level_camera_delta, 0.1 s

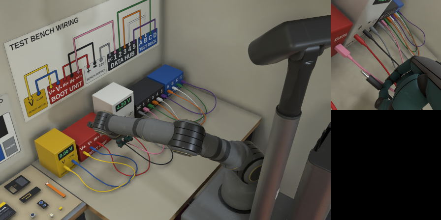R -135 939 1016, -5 100 5, 63 0 77, 0, tips 15 34 90, 16 45 91, 6 37 53. Base. Camera 995, 1 61 80, 100 -2 0

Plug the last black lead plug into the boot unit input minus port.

R501500501500500500500t504522484i505481484m500500500 B505512500
